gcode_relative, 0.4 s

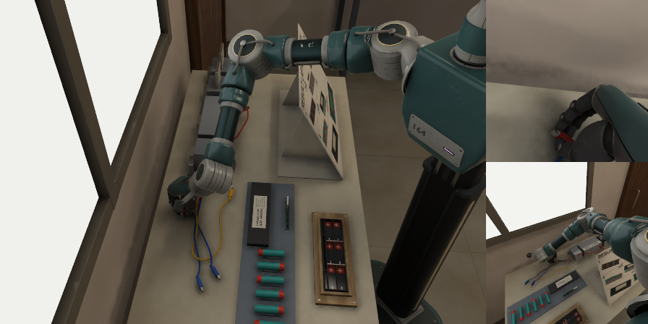R 514 -362 17, 0 0 -100, 31 -95 0, 5, tips 15 35 124, 24 56 125, 7 55 125, -10 43 56, -22 42 51. Base. Camera 825 388 1012, -39 -58 -71, -83 55 1

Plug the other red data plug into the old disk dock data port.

G91 G1 X0.0 Y0.0 Z0.0 A0.0 B0.0 C0.0 S11.7
M100 (thumb) -0.2 -5.3 1.0
M100 (index) 0.1 5.2 0.7
M100 (middle) 0.1 5.1 0.9
M100 (ring) 0.1 -0.9 0.1
